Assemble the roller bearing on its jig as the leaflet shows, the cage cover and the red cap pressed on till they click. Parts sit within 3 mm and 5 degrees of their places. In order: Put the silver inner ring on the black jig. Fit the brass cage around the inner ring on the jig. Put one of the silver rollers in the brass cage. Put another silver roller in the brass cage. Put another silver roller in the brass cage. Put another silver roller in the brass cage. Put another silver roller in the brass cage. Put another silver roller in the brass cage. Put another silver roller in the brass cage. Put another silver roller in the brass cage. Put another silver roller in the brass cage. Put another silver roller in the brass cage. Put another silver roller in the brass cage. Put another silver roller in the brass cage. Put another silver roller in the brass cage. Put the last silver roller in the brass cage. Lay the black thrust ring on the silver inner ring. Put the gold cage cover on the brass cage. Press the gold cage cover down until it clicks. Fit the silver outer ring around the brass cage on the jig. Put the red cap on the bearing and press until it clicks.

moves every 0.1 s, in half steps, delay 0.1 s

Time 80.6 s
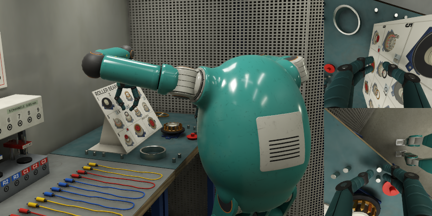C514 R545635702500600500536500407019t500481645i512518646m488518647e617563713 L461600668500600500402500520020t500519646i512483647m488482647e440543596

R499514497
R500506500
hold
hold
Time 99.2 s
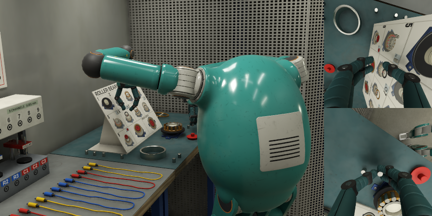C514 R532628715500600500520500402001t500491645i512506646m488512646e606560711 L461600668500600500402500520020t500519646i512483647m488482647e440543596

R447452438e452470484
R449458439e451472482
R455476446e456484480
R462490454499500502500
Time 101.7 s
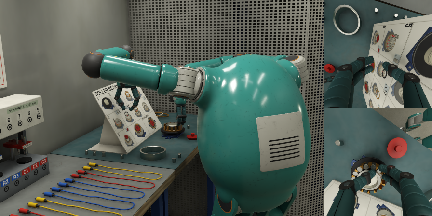C514 R518625698500600500520500402012t500485645i512512646m488517647e593559705 L461600668500600500402500520020t500519646i512483647m488482647e440543596

Rt500496500m500501500
Rm500499500
hold
Rm500499500
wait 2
R500490500t500499500
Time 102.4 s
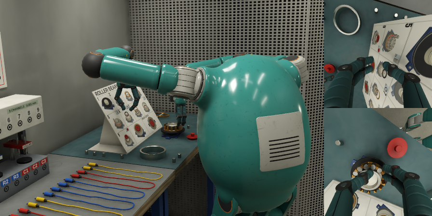C514 R518625698500600500520500402020t500481645i512518646m488518646e593559705 L461600668500600500402500520020t500519646i512483647m488482647e440543596

R500480504t500501500
R509478524501504498500t500500501
R517484548501510498500t500500501
R524494571500512500500t500499500
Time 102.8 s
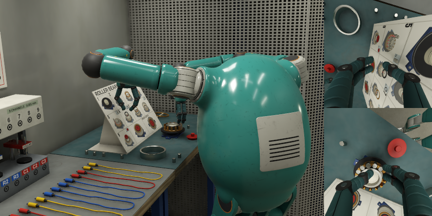C514 R520622701500600500517500402020t500481646i512518646m488518646e595557706 L461600668500600500402500520020t500519646i512483647m488482647e440543596

R528506582500512500500t500500499
R529514584500512500500e522504510
R527520579501510498500
R521526563501510498500
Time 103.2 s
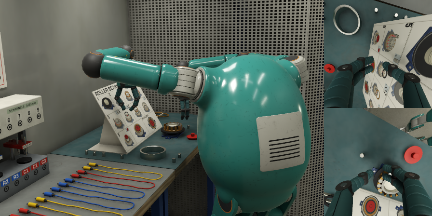C514 R525623719500600500508500400020t500481645i512518646m488518646e599558708 L461600668500600500402500520020t500519646i512483647m488482647e440543596

R517534545502510501500
R510532527502508501500
R505526513
R501516503
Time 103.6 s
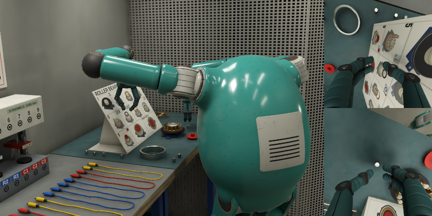C514 R528630728500600500502500400020t500481645i512518646m488518646e600562708 L461600668500600500402500520020t500519646i512483647m488482647e440543596

R500506500
hold
hold
R505508503
R512518503499498502500
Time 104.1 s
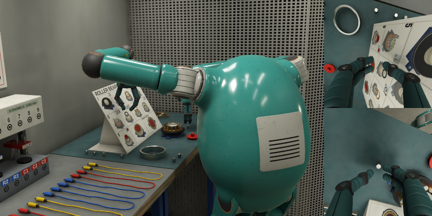C514 R529631728500600500502500400020t500481645i512518646m488518646e600563709 L461600668500600500402500520020t500519646i512483647m488482647e440543596

R510524502
R504524502
R500520500
R498514499
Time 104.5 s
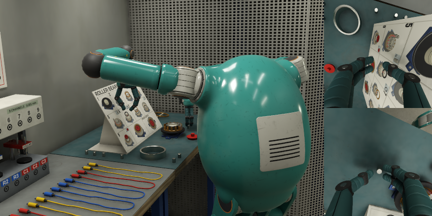C514 R530636728500600500503500400020t500481645i512518646m488518646e602566709 L461600668500600500402500520020t500519646i512483647m488482647e440543596

R500508500
hold
hold
Rt500503500i500497500m500497500
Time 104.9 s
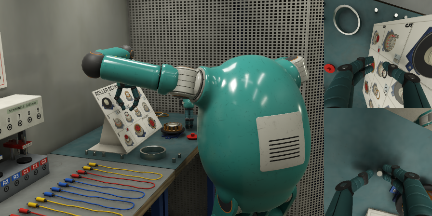C514 R530638728500600500503500400020t500481645i512518646m488518646e602566709 L461600668500600500402500520020t500519646i512483647m488482647e440543596

Rt500504500i500496500m500496500
Rt500504500m500496500
Rt500504500i500496500m500496500
Rt500504500i500496500m500496500
Rt500504500i500496500m500496500
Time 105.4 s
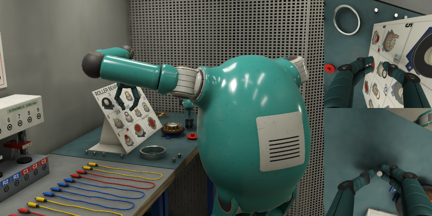C514 R530638728500600500503500400009t500487645i512513646m488513646e602566709 L461600668500600500402500520020t500519646i512483647m488482647e440543596

Rt500504500i500496500m500496500
Rt500499500i500496500m500501500
Ri500496500m500501500
Rt500503499i500499500m500497499
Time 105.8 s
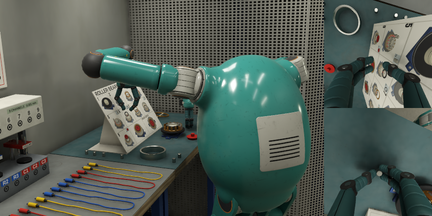C514 R530638728500600500503500400006t500488646i512510647m488512647e602566709 L461600668500600500402500520020t500519646i512483647m488482647e440543596

Rt500507498i500498499m500494499
Ri500499499m500495499
Rt500506498i500497498m500495498
hold
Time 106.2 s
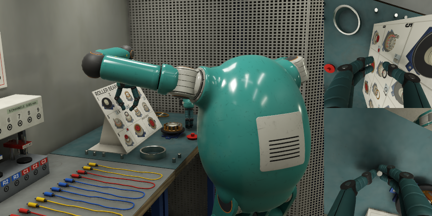C514 R530638728500600500503500400004t500490645i512510647m488511647e602566709 L461600668500600500402500520020t500519646i512483647m488482647e440543596

hold
R500492500
R498482499
R493462490
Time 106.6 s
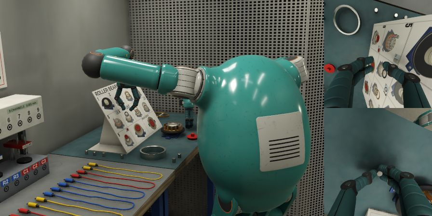C514 R530636728500600500503500400003t500490645i512509646m488511647e602566709 L461600668500600500402500520020t500519646i512483647m488482647e440543596

R489446477e496464500
R480440458
R471444438
R466454427
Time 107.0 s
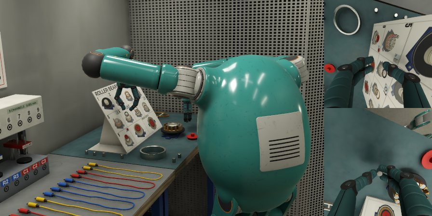C514 R527625721500600500503500400003t500490645i512509646m488511647e600558708 L461600668500600500402500520020t500519646i512483647m488482647e440542596

R463460423
R463468419
R464478421
R469498435e466492482
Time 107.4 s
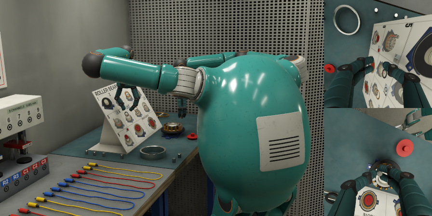C514 R519617704500600500503500400003t500490645i512509646m488511647e593554705 L461600668500600500402500520020t500519646i512483647m488482647e440543596

R477518450
R487526472
R494528489
R499516497
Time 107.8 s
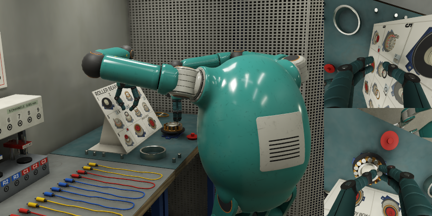C514 R515622695500600500503500400003t500490645i512509646m488511647e589556703 L461600668500600500402500520020t500519646i512483647m488482647e440542596

hold
R500500500
hold
hold
R501506498
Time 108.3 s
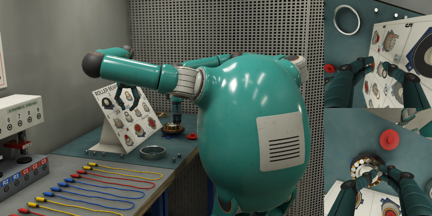C514 R515622695500600500503500400003t500490645i512509646m488511647e589557703 L461600668500600500402500520020t500519646i512483647m488482647e440542596

R503510499
R503514499
R500516500
hold
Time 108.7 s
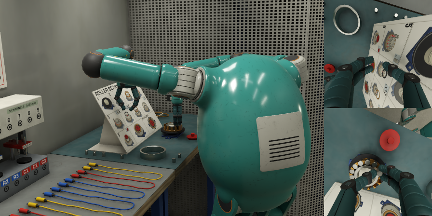C514 R515625694500600500503500400003t500490645i512509646m488511647e589558703 L461600668500600500402500520020t500519646i512483647m488482647e440542596

R500504500
hold
hold
Rt500503499i500499500m500497499
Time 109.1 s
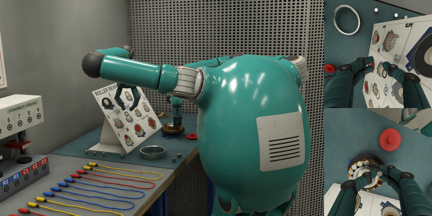C514 R515626695500600500503500400003t500490645i512509646m488511647e589559703 L461600668500600500402500520020t500519646i512483647m488482647e440542596

R500498500t500501500i500499500m500500501
Rt500498500i500502500m500502500
Rt500497500i500503500m500503500
Rt500496499i500504499m500504499
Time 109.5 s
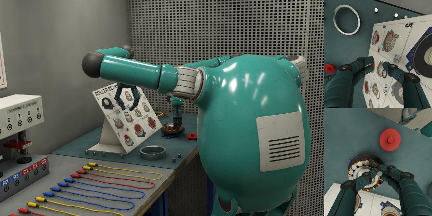C514 R515625694500600500503500400007t500488645i512511646m488513647e589559703 L461600668500600500402500520020t500519646i512483647m488482647e440542596

Rt500494500i500506500m500506500
Rm500504499
Ri500504501m500502500
hold
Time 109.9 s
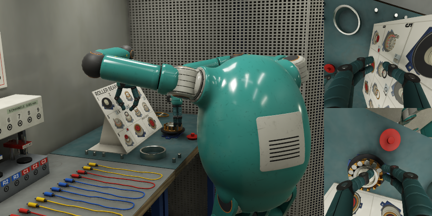C514 R515625695500600500503500400019t500482645i512517647m488518647e589558703 L461600668500600500402500520020t500519646i512483647m488482647e440542596

Rt500499500
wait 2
R500490500
R501482494500502500500
R500480467500514500500
R498486437500524500500
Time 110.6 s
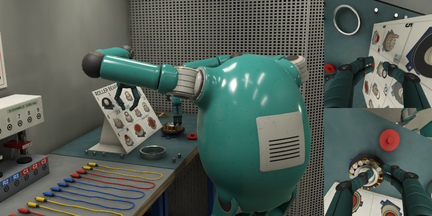C514 R515623693500600500501500400019t500481645i512517647m488518647e589557703 L461600668500600500402500520020t500519646i512483647m488482647e440542596

R497496411500530500500e479488488
R498506395498530499500e473492483
R498512391497530501500e466500478
R498514391499532502500e462502473
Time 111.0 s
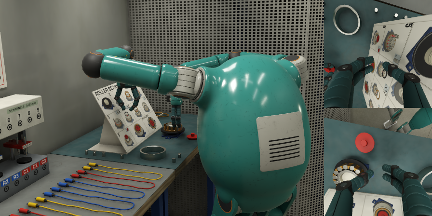C514 R515623670500600500476500403019t500481645i512517647m488518647e583555699 L461600668500600500402500520020t500519646i512483647m488482647e440542596

R498514391500532500500
R498514391498530499500
R497514393498530499500
R498514395497530501500
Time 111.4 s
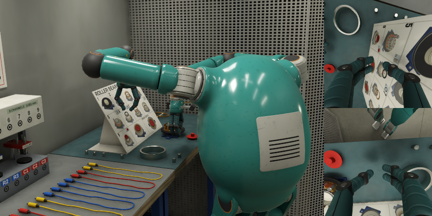C514 R515626649500600500457500410019t500481645i512517647m488518647e573557691 L461600668500600500402500520020t500519646i512483647m488482647e440542596

R500514405499530502500e457504456
R500514420500530500500e462502458
R500516443498518499500e473508468
R499516464
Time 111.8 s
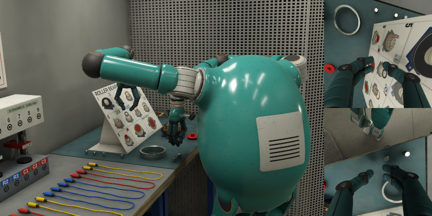C514 R514629630500600500439500421019t500481645i512517647m488518647e565558683 L461600668500600500402500520020t500519646i512483647m488482647e440543596

R499510482
hold
hold
hold
R506502496502500501500
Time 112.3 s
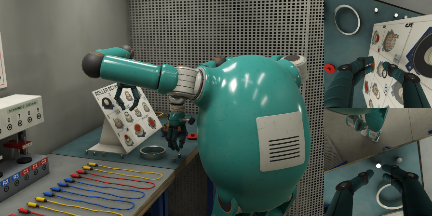C514 R514631627500600500438500422019t500481645i512517647m488518647e564559681 L461600668500600500402500520020t500519646i512483647m488482647e440543596

R514506493
R511516494
R503526497
R500528500
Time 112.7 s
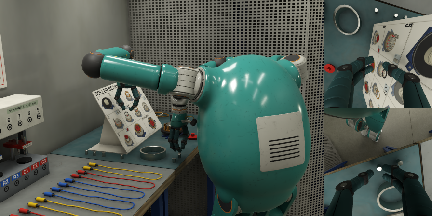C514 R516635626500600500438500422019t500481645i512517647m488518647e564561681 L461600668500600500402500520020t500519646i512483647m488482647e440543596

R500526500
R500522500
R500516500
R500508500
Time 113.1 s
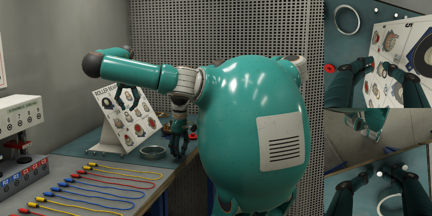C514 R516639626500600500438500422019t500481645i512517647m488518647e564563681 L461600668500600500402500520020t500519646i512483647m488482647e440543596

hold
hold
R500506500
R500510500
Ri500501500
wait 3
R500500500t500500501
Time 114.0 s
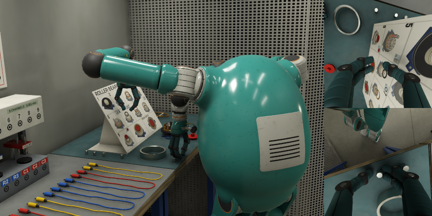C514 R516640626500600500438500422019t500481645i512517646m488518646e564564681 L461600668500600500402500520020t500519646i512483647m488482647e440543596

R499490502t500503500i500497500m500496500
R499490502t500505500i500496500m500495500
R500494500t500505500i500496500m500495500
Rt500505500i500496500m500495500
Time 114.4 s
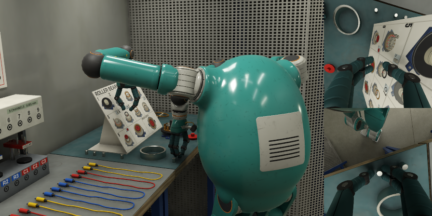C514 R516638626500600500438500422011t500485645i512514646m488514647e564563681 L461600668500600500402500520020t500519646i512483647m488482647e440543596

Rt500505500i500496500m500495500
Rt500505500i500496500m500495500
Rt500500499i500495500m500499500
Rt500501499i500499500m500498499
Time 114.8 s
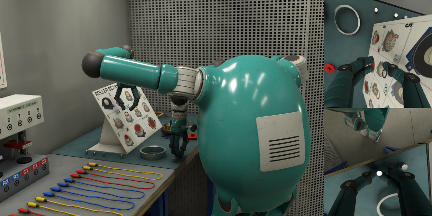C514 R516638626500600500438500422005t500488646i512511647m488511647e564563681 L461600668500600500402500520020t500519646i512483647m488482647e440542596

Rt500505498i500498499m500496498
Rt500508497i500497498m500494497
Rm500495498
Rt500506498
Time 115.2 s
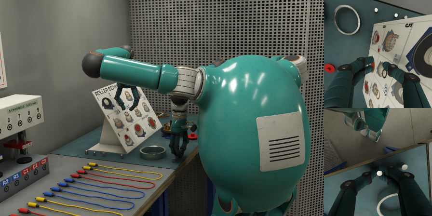C514 R516638626500600500438500422003t500490645i512510646m488510646e564563681 L461600668500600500402500520020t500519646i512483647m488482647e440542596

hold
Ri500496498
hold
R500498500
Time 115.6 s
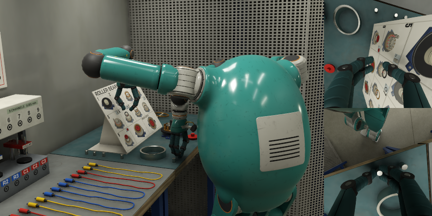C514 R516638626500600500438500422003t500490645i512510646m488510647e564563681 L461600668500600500402500520020t500519646i512483647m488482647e440542596

R500492500
R499484506
R498474532
R496468560
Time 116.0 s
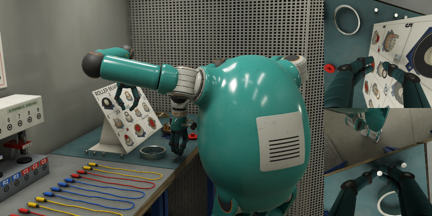C514 R516634630500600500438500422003t500490645i512510646m488510647e565561683 L461600668500600500402500520020t500519646i512483647m488482647e440542596

R493470585
R493476600e542480546
R493478609
R493480609
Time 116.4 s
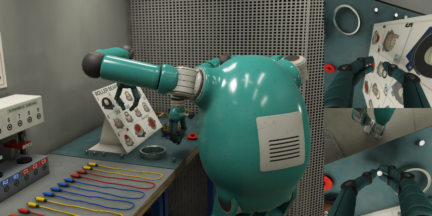C514 R514629649500600500438500421003t500490645i512510646m488510647e574557693 L461600668500600500402500520020t500519646i512483647m488482647e440543596

R493480609
R491480609
R492480607
R493482605501500498500
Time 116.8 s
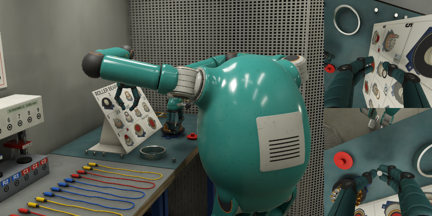C514 R513624673500600500438499421003t500490645i512510646m488510647e583556699 L461600668500600500402500520020t500519646i512483647m488482647e440543596

R494486594e515490509
R495490582
R496496560
R498504539
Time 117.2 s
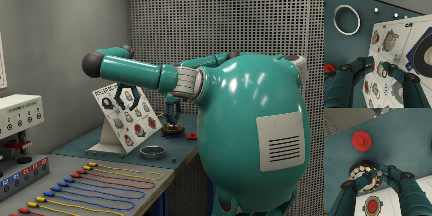C514 R511622691500600499438500421003t500490645i512510646m488510647e585555701 L461600668500600500402500520020t500519646i512483647m488482647e440542596

R498504519
R499502506
hold
hold
R500504500502500501500
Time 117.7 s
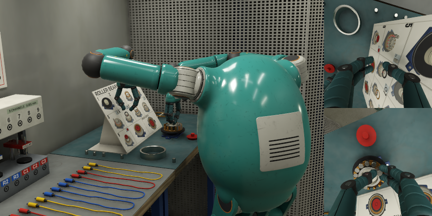C514 R511622693500600500438500421003t500490645i512510646m488510647e585556701 L461600668500600500402500520020t500519646i512483647m488482647e440542596

R498510499
R498516499
R500516500
R501510498
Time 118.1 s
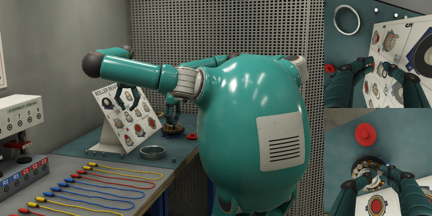C514 R511625693500600500438500421003t500490645i512510646m488510647e585558701 L461600668500600500402500520020t500519646i512483647m488482647e440543596

hold
hold
R500500500
Rt500504498i500497499m500496499
Rt500501500i500499500m500499500
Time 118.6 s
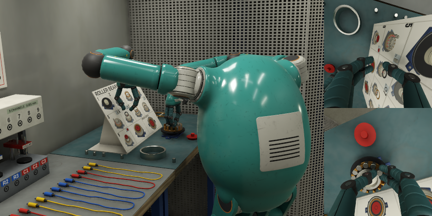C514 R511626693500600500438500421003t500490645i512510646m488510647e585558701 L461600668500600500402500520020t500519646i512483647m488482647e440542596

Rt500499500i500501500m500501500
Rt500498500i500502500m500502500
Rt500497500i500504500m500503500
Rt500496500i500505500m500504500
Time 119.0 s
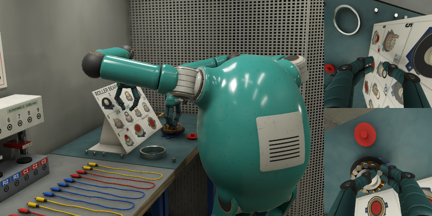C514 R511626693500600500438500421007t500488645i512512646m488512647e585558701 L461600668500600500402500520020t500519646i512483647m488482647e440542596

Rt500494500i500506500m500506500
Ri500503500
hold
hold
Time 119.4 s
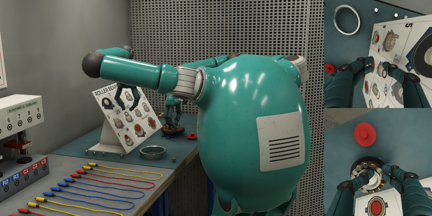C514 R511626693500600500438500421019t500482646i512517646m488517647e585558701 L461600668500600500402500520020t500519646i512483647m488482647e440543596

hold
hold
R500490500
R500480496500502500500
R499478469500510500500
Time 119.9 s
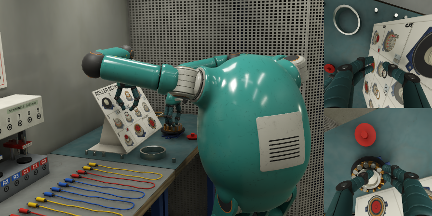C514 R511623693500600500438500422019t500481646i512517646m488518647e585557701 L461600668500600500402500520020t500519646i512483647m488482647e440543596

R498484437500516500500
R497494412500518500500e480486486
R495504396500520500500e472490480
R495510392500520500500e467498476
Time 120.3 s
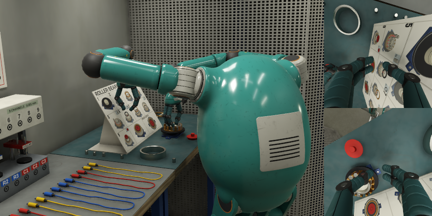C514 R511622675500600501428500431019t500481646i512517646m488518647e581554698 L461600668500600500402500520020t500519646i512483647m488482647e440543596

R497512393498520499500e462502472
R497512393498520499500e461502466
R498512391498518499500e459502461
R497512393499518502500
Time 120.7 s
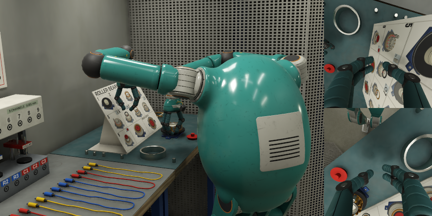C514 R510625651500600501418501442019t500481646i512517646m488518647e572554691 L461599668500600500402500520020t500519646i512483647m488482647e440542596

R497514393499520502500
R497512393498520499500
R497510397498520499500
R496512408499520502500
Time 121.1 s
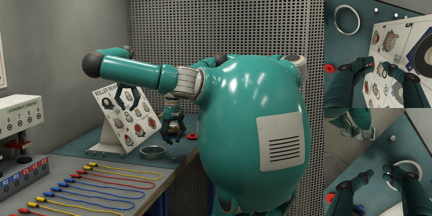C514 R510628626500600501410501457019t500481646i512517646m488518647e563556679 L461600668500600500402500520020t500519646i512483647m488482647e440543596

R497514421499518502500e468502450
R499514445
R501514465498504499500
R499510482
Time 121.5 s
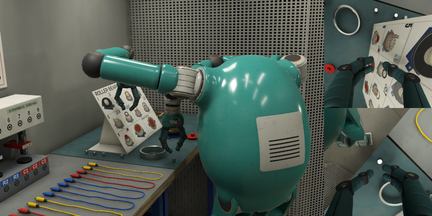C514 R509631615500600500407500463019t500481646i512517646m488518647e557557671 L461600668500600500402500520020t500519646i512483647m488482647e440542596

R500504496500500500500
hold
R500498500
R501500498
R503510493
